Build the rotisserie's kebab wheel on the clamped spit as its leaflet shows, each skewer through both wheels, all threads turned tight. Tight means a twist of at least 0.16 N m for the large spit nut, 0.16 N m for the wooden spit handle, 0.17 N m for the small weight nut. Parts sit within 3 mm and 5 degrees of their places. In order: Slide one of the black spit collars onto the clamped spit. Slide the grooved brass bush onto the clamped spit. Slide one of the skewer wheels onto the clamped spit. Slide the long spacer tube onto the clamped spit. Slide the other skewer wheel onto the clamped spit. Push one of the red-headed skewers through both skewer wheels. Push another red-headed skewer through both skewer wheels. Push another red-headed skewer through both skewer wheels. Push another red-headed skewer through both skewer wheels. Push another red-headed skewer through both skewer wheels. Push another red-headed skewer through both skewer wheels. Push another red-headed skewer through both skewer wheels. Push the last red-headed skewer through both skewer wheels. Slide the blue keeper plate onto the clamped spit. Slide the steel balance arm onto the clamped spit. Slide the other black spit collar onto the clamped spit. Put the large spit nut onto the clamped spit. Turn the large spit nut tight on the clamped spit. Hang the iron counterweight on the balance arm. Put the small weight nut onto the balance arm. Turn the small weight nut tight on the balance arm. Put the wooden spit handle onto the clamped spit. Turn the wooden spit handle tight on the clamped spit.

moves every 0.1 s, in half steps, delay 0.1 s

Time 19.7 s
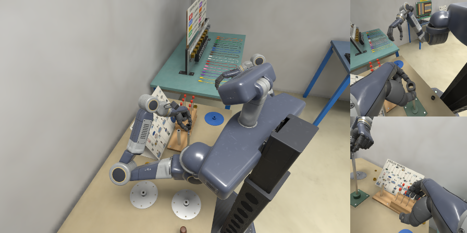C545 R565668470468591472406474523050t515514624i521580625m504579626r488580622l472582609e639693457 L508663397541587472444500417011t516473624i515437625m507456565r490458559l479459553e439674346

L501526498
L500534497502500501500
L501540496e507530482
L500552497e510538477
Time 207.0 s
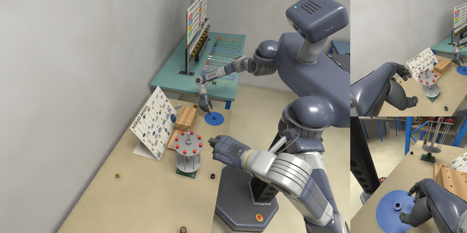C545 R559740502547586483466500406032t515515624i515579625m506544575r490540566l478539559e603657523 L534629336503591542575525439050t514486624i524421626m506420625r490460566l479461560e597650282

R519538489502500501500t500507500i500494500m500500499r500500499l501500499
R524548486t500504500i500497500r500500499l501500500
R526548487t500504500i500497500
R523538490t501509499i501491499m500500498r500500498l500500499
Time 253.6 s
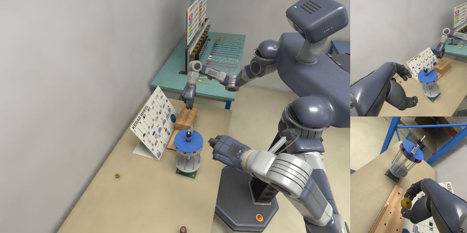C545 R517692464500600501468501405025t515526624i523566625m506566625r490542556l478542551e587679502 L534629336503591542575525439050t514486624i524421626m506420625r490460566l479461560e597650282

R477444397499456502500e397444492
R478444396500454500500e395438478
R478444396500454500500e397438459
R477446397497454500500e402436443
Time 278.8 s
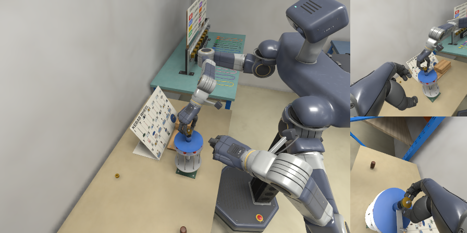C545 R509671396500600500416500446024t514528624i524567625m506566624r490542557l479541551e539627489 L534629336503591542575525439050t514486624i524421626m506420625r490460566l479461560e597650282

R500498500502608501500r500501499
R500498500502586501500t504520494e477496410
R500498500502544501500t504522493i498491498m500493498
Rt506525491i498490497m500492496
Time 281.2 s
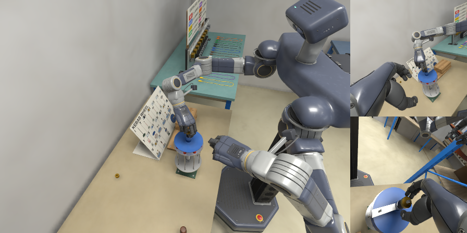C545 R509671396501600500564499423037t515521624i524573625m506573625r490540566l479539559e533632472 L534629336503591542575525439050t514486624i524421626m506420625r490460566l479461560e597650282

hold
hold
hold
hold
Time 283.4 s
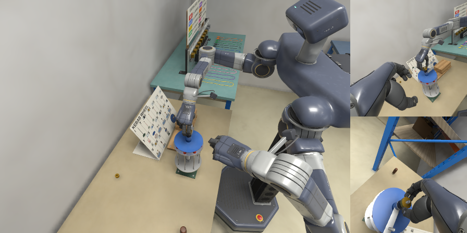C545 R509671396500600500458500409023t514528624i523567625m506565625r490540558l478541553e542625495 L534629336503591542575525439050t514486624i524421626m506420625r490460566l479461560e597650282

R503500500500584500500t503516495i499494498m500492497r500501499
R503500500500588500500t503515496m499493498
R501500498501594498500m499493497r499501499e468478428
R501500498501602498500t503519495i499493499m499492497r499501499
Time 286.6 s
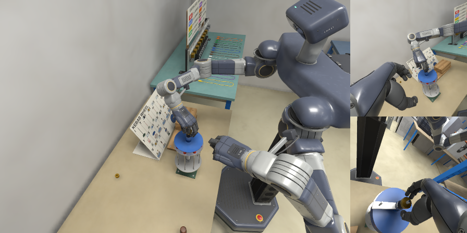C545 R509671396501600500571500430038t514520624i524573625m506573625r490540566l479539559e533632471 L534629336503591542575525439050t514486624i524421626m506420625r490460566l479461560e596650282

Rt501505500i500496500m500495500
hold
Rt500505500m500495500
Rt500504500i500497500m500496500
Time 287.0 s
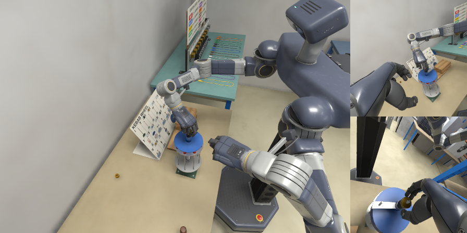C545 R508671396501600500571500430031t515524624i524570625m506569625r490540566l479539559e533631471 L534629336503591542575525439050t514486624i524421626m506420625r490460566l479461560e596650282

Rt500504500i500496500m501500500
Rt500499500i500499501
Rt501515496i499494499m500492497r500500499l500500499
R503500502t503528490i498487496m499485494r500500497l501500497
R503500502500510500500t503525491i499488496
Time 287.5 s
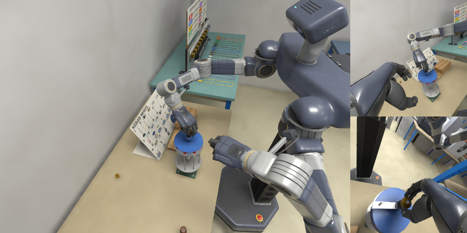C545 R509671396501600500571500430024t515528624i523568625m507567625r490540565l479539558e533631471 L534629336503591542575525439050t514486624i524421626m506420625r490460566l479461560e596650282

R503500502500552500500t503522493i499489497m499487496r500500497l501501497
R503500502499592502500t503521493m499488496r500500497l501501497e527514588
R505498504499606502500
R505498504500604500500t503523493r500500497l500500498
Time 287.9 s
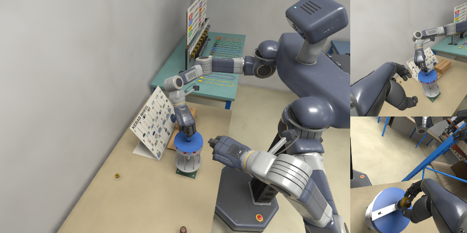C545 R508671396500600501521501402023t515528624i524568625m505565625r490540561l479540554e538633486 L534629336503591542575525439050t514486624i524421626m506420625r490460566l479461560e596650282

R504500501498594499500e523476554
R503498500497584500500t503521493m500490496r500501497l500500498
R503498500499580502500t503519494i498491497m501491497l500501498
R504500498500580500500t503518495i498492498m501492497e497472498
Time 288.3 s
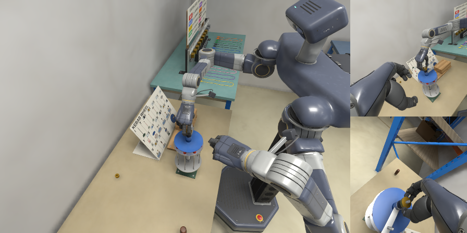C545 R509671396501600500463500407023t514528624i524567625m505565625r490541558l479540552e541629494 L534629336503591542575525439050t514486624i524421626m506420625r490460566l479461560e596650282

R504500498500580500500t503516495m500493497r500501499l500501499
R504498498500584500500t503516496i499493499m500493498l500501499
R502500497500590500500r499501499
R502500497502598501500i499493498r499501499e465478419
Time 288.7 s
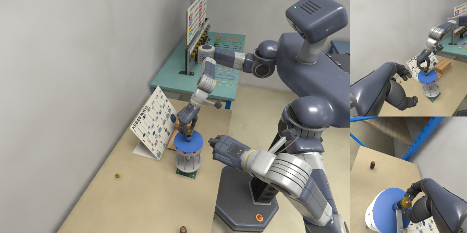C545 R509671396501600499416500446024t514527624i524567625m506565625r490542557l478541551e540623491 L534629336503591542575525439050t514486624i524421626m506420625r490460566l479461560e596650282

R501500498502606501500t504516496
R500500497502602501500t504514496i499495498m500494498r500501499e471490392
R500498497502566501500
Rt505514497m500495498
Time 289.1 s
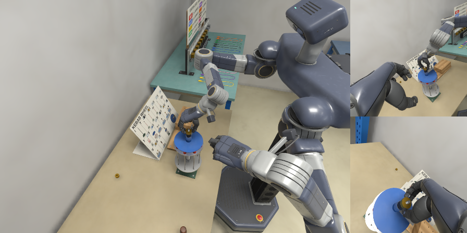C545 R509671396499600499401500516024t513527624i524567625m506565625r490543556l478542551e533620473 L534629336503591542575525439050t514486624i524421626m506420625r490460566l479461560e596650282

Rt506518495i499494498m500493497
Rt507521494i499493498m500492497
Rt505516496i499495499m500494498
R500498497500498500500t501505499i500498500m500498500
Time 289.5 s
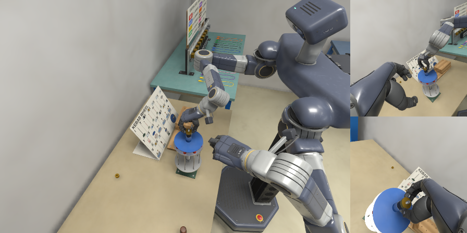C545 R509671396499600499402500520024t514527624i524567625m506565625r490543556l478542551e532620470 L534629336503591542575525439050t514486624i524421626m506420625r490460566l479461560e596650282

R500498497500488500500t499499500i500501500m500501500
R498498499500452500500t499498500i500502500m500502500
R500500500501414498500t500497500i500504500m500503500e521506583
R503500505500400500500t500497500i500505500m500504500
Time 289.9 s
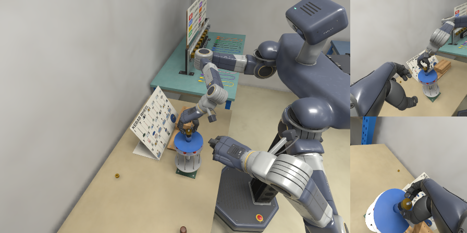C545 R509671395500600499400500495029t513524624i524568625m506567625r490543556l478542551e533620474 L534629335503591542575526439050t514486624i524421626m506420625r490460566l479461560e596650282

R504500508499400502500t501497500i500503500m500505500r500498504l500499504e532502585 Le499500502
R503500505500408500500t502497500r500499504l500499503e530500565 Le494502498
R500498503500416500500t502499500i500501501r500498507l501498506
R498498499499418502500l501499503
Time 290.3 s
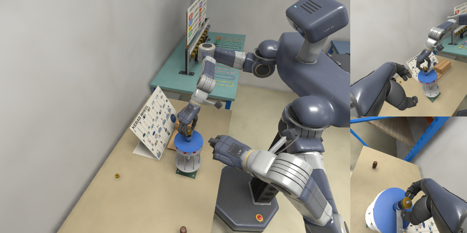C545 R509671396501600500428501430037t514520624i524572625m506572626r490541559l478540554e540621492 L534629336503591542575525439050t514486624i524421626m506420625r490460566l479461560e596650282

R499498502497418500500i500501500m501501500r500500504
R500498503498420499500r500500502l500500502
R502500504500418500500r500500502e489524476
R502500501500412500500r500500502
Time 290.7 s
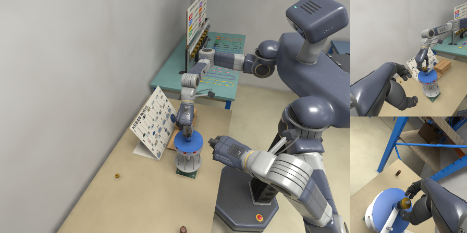C545 R509671396501600500482500402038t515520624i524573625m507573626r490541564l478539557e541629494 L534629336503591542575525439050t514486624i524421626m506420625r490460566l479461560e596650282

R502498501499408502500l500500502e473512440
R503500500500402500500r500500501
R502498501502394501500
R503498500500422500500e478490421
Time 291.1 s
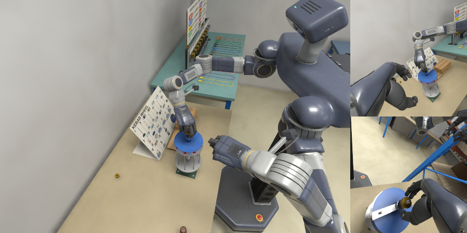C545 R509671396501600500551500414038t515520624i524573625m507573626r490540566l478539560e536631481 L534629336503591542575525439050t514486624i524421626m506420625r490460566l479461560e596650282

R503498502500466500500l501500500
hold
R503500505
hold
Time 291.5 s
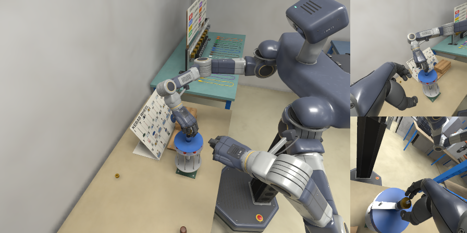C545 R509671396501600500571499430038t515520624i524573625m507573626r490540566l479539560e533630471 L534629336503591542575525439050t514486624i524421626m506420625r490460566l479461560e596650282

hold
Rt500505500i500496500m500494500
hold
Rt500505500i500496500m500494500
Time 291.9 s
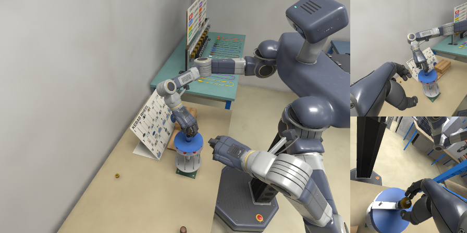C545 R509671396501600500571500430033t515523624i524571625m507570626r490540566l479539560e533630471 L534629336503591542575525439050t514486624i524421626m506420625r490460566l479461560e596650282

Rt500504500i500496500m500496500
Rt500504500i500496500m500499499
Rt501508498i499497499m499495498r500500499l500500499
Rt502520493i498492497m499489495r500500497l500500497
Rt502522492i498490497m499488495
R503498502499514502500t502522493i499489497m500488496r500500497l501500497
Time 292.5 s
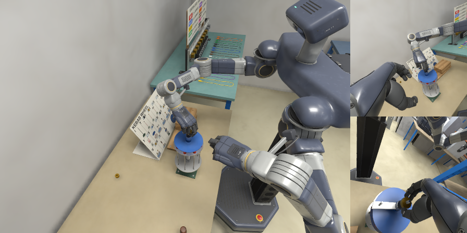C545 R509671396501600500571500430024t515528624i523568625m506566625r490540564l479539558e533630471 L534629336503591542575525439050t514486624i524421626m506420625r490460566l479461560e596650282

R503498502499558502500t502523493i499488497m500487496r500500497l501501498e513504557
R503498502500596500500l501501498
R502498504500608500500r500500497l500500498
R502498501499604502500e530468575
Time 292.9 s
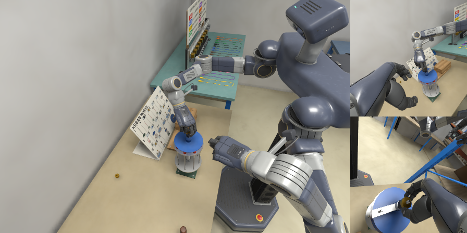C545 R509671396501600501538500408023t514528624i524567625m506566625r490540561l479540555e536631483 L534629336503591542575525439050t514486624i524421626m506420625r490460566l479461560e596650282

R502498501499592502500t503523492r500501497l500500498
R502498501497580500500t503522493i498490498m500489496l500501498e515444532
R503498500498576499500t503520494i498491498m500490496r500501498
R503500500500576500500t502515496i498494498m500493497r500501498l500501498e500464500
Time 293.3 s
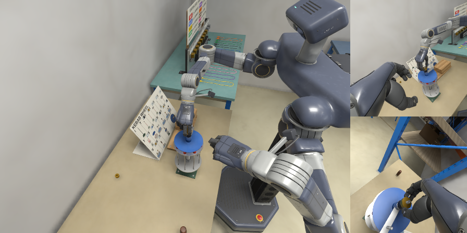C545 R509671396500600500469500405023t514527624i524566625m506565625r490541558l479540553e542622495 L534629336503591542575525439050t514486624i524421626m506420625r490460566l479461560e596650282

R503500500500576500500t502511497i499496499m500495498
R502498501500578500500t504510497i499497499r499501499l500501499
R502498501500584500500t506511497i499496499m500493498r499501499
R504500498498592499500t507516496i499493498m499492497
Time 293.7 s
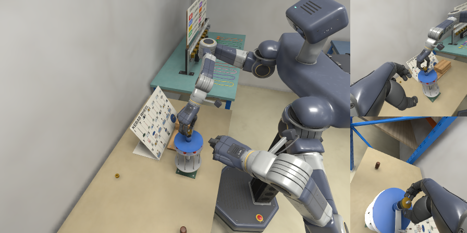C545 R509671396500600500422500437024t511527624i524567625m506566625r490542556l478541551e540614492 L534629336503591542575525439050t514486624i524421626m506420625r490460566l479461560e596650282

R504498495500600500500t508521494i498490497m499492497
R505498494500606500500t510520494r500501500e468492393
R505498491500578500500t513518495m500498499e480492413
R504496488500534500500t515514496i499492498m501500500e491498460
